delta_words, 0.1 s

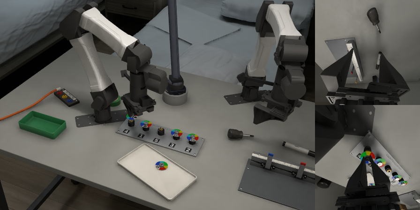R -69 800 1090, -1 100 -1, 84 2 55, 15. L 355 722 986, -1 100 -1, 66 2 75, 75. Camera 861, 2 57 82, 100 -3 0

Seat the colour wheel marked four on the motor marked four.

R left 1 down 2 away 2 tipaway 0 close 10 L right 0 tipaway 0
